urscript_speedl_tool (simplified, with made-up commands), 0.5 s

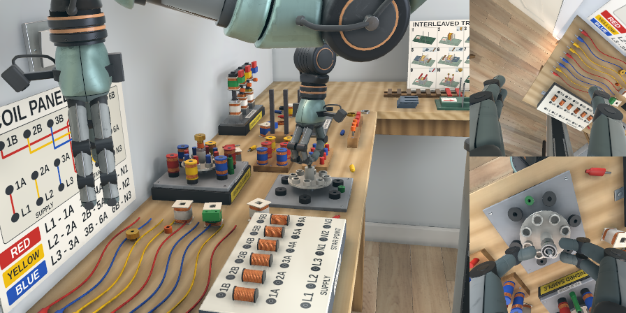R 147 413 1132, -7 99 -10, -58 -13 -80, 32, tips 0 -25 130, 12 23 130, -12 24 131. L -170 207 579, 0 100 0, -24 0 97, 126, tips 0 75 145, 12 -74 147, -12 -74 147. Base. Camera 1288, -2 32 95, 100 5 0

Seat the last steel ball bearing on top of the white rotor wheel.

right: speedl(in_tool([-0.001, -0.001, 0.002, -0.01, 0.00, 0.00]), a=5)
right: rq_move(211)
right: set_thumb([0.000, 0.012, 0.000])
right: set_index([0.000, -0.008, 0.001])
right: set_middle([0.000, -0.011, 0.001])
left: speedl(in_tool([0.000, 0.000, 0.000, 0.00, 0.00, 0.00]), a=5)
left: rq_move(0)
left: set_thumb([0.000, 0.000, 0.000])
left: set_index([0.000, 0.000, 0.000])
left: set_middle([0.000, 0.000, 0.000])
set_base([0.000, 0.000, 0.000])
